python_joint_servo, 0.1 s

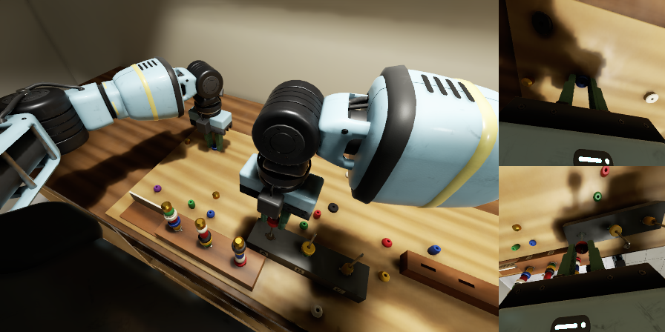R joints 127 1 -92 98 97 -87 98, 392 81 919, 0 0 -100, -2 -100 0, 22. L joints 108 47 -82 77 82 -87 29, 597 352 823, 1 0 -100, -1 -100 0, 24. Torso joints 367. Base. Camera 199 35 1267, 61 30 -74, 45 -90 0
right.servo_j([2.221, 0.014, -1.605, 1.718, 1.694, -1.520, 1.714])
right.gripper.move(0.022)
left.servo_j([1.885, 0.826, -1.435, 1.344, 1.436, -1.517, 0.504])
left.gripper.move(0.024)
torso.move(0.367)
base.move(0.000, 0.000, 0.000)

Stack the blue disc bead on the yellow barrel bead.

right.servo_j([2.163, 0.012, -1.655, 1.725, 1.627, -1.477, 1.723])
right.gripper.move(0.016)
left.servo_j([1.885, 0.827, -1.434, 1.346, 1.436, -1.517, 0.505])
left.gripper.move(0.016)
base.move(0.000, 0.000, 0.001)
